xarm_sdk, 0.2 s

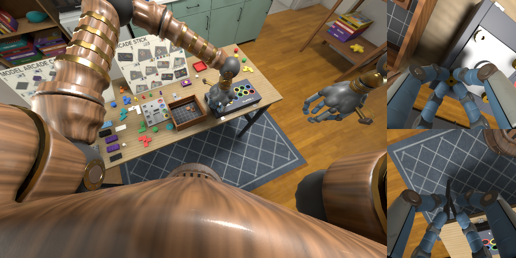R 448 -524 999, 0 0 -100, 55 84 0, 30, tips 0 -25 178, 25 0 179, 0 25 179, -24 0 178. L 540 -102 871, 4 -1 -100, 96 28 4, 16, tips 0 17 177, 18 -1 177, 1 -18 177, -18 -1 177. Base. Camera 84 -7 1523, 41 5 -91, 11 -99 -1
right.set_servo_cartesian([448.0, -523.8, 999.0, 179.9, 0.2, 146.8])
right.set_gripper_position(132)
right.move_thumb(0.0, -24.7, 178.5)
right.move_index(25.0, -0.1, 178.5)
right.move_middle(0.3, 25.2, 179.0)
right.move_ring(-24.5, -0.2, 178.2)
left.set_servo_cartesian([540.0, -101.9, 871.1, 177.9, 1.1, 106.3])
left.set_gripper_position(70)
left.move_thumb(0.0, 17.4, 177.4)
left.move_index(17.7, -0.6, 177.0)
left.move_middle(0.7, -18.3, 176.9)
left.move_ring(-17.9, -0.8, 177.3)
base.move(0.0, 0.0, 0.0)

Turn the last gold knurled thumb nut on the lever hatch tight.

right.set_servo_cartesian([448.0, -523.9, 998.9, 179.8, 0.1, 146.8])
right.move_thumb(0.0, -24.8, 178.5)
right.move_index(25.1, -0.1, 178.5)
right.move_middle(0.4, 25.3, 178.8)
right.move_ring(-24.4, 0.2, 178.1)
left.set_servo_cartesian([540.0, -101.9, 872.2, 177.3, 0.1, 82.8])
left.set_gripper_position(6)
left.move_thumb(0.0, 10.6, 173.7)
left.move_index(7.7, 1.4, 172.0)
left.move_middle(0.2, -8.8, 172.3)
left.move_ring(-6.9, 1.2, 171.3)
base.move(-0.1, -0.1, 0.0)
